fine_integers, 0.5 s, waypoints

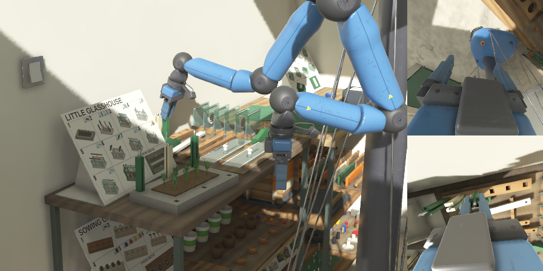R 617 -430 133, 31 -16 -94, -45 -89 0, 20. L 212 251 134, 0 0 -100, 0 -100 0, 94. Base. Camera 301 1917 734, 7 -96 -28, -100 -7 1
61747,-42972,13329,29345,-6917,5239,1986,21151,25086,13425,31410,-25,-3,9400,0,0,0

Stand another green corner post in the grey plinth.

61761,-42920,16840,29343,-6911,5261,39,21149,25087,13426,31410,-25,-3,9400,-1,13,6
